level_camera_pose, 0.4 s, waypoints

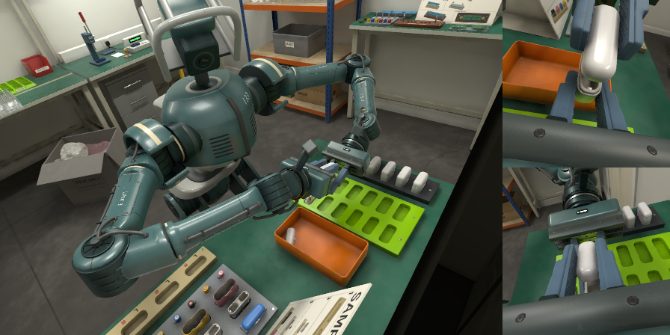R 117 462 530, 65 35 68, 73 -1 -69, 22. L 113 526 527, -65 31 -69, -73 1 69, 21. Base. Camera 643, -10 63 77, 99 15 0
R529615383565535568573499431022 L528631382435531431427501569021 B500500500

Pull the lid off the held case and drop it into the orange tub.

R516612366562542566573499432000 L528631382435531431427501569000
